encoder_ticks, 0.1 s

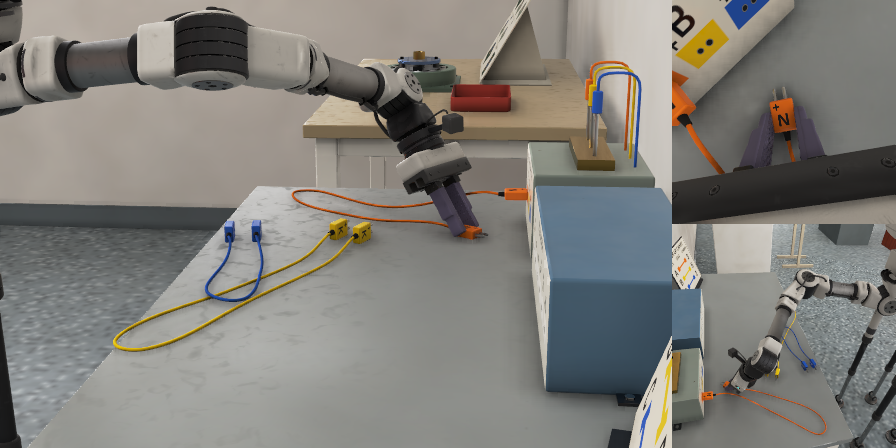R joints 15 100 -110 80 -112 77 101, 901 159 17, 49 -30 -82, -52 -86 0, 24. Torso joints 569. Camera 974 -1332 452, -17 95 -28, 99 17 -2
2219,3183,800,2953,773,2925,3200,24,569

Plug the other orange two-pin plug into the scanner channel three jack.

2222,3192,807,2957,781,2932,3195,0,570
